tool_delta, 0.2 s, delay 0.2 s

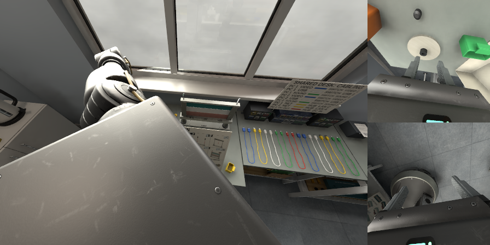R 239 953 -394, 0 100 -1, -17 -1 -99, 110. L -298 779 392, -9 88 -46, 98 0 -19, 44. Base. Head 55 57. Camera 1607, 0 84 55, 100 0 0

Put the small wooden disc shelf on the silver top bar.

R500500500 L494481524497496494500 B500500500
